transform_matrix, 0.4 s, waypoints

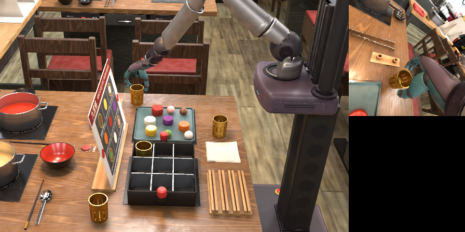R 620 -182 79, 0 -1 -100, 91 -41 0, 70, tips 15 4 124, 24 89 125, 7 89 125, -10 40 66, -21 39 59. Base. Camera 473 1589 1060, -1 -84 -54, -100 -1 3
matrix: 0.413 0.911 0.001 0.620 0.911 -0.413 -0.006 -0.182 -0.005 0.003 -1.000 0.079; gripper: 0.070; thumb: 0.015 0.004 0.124; index: 0.024 0.089 0.125; middle: 0.007 0.089 0.125; ring: -0.010 0.040 0.066; little: -0.021 0.039 0.059
base: 0.000 0.000 0.000

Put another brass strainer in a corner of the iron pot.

matrix: 0.414 0.910 0.001 0.620 0.910 -0.414 -0.007 -0.182 -0.006 0.004 -1.000 0.074; gripper: 0.063; thumb: 0.015 0.010 0.124; index: 0.024 0.083 0.125; middle: 0.007 0.084 0.125; little: -0.021 0.040 0.058
